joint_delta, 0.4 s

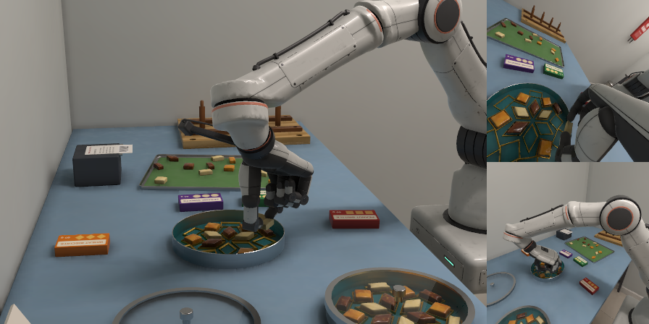R joints -23 34 79 -61 125 111, 567 122 54, 0 -2 -100, -63 -77 1, 15, tips 25 40 155, 25 89 157, 9 63 92, -15 59 82, -31 59 74. Torso joints 377. Base. Camera 777 1225 526, -14 -94 -30, -99 15 0

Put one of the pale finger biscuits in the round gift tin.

R500524497536466539485t500504499i501496499m500500500r500500500l501500500 B500500500
